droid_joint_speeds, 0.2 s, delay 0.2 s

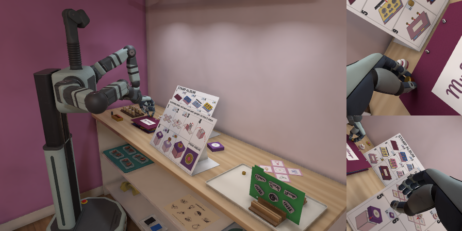R joints 93 54 94 134 42 21 -68, 439 -42 238, 22 26 -94, 60 72 34, 25, tips 13 21 104, 18 58 105, 3 58 105, -10 58 102. L joints 126 27 -18 121 -9 36 -15, 429 386 49, 0 1 -100, -94 -34 -1, 12, tips 14 -27 106, 16 -51 106, 0 -51 106, -8 -34 56. Torso joints 776. Base. Camera 547 -1397 690, 3 94 -34, 100 -3 0

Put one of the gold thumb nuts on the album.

[0.00, 0.00, 0.00, -0.01, 0.00, 0.00, 0.00, 0.69, 0.000, 0.000, 0.000, 0.000, 0.000, 0.000, 0.000, 0.000, 0.000, 0.000, 0.000, 0.000, -0.15, 0.19, -0.30, -0.54, -0.91, -1.13, -1.45, 1.00, 0.000, 0.000, 0.000, 0.000, 0.000, 0.000, 0.000, 0.000, 0.000, 0.000, 0.000, 0.000, 0.000, 0.000, 0.000, 0.00]
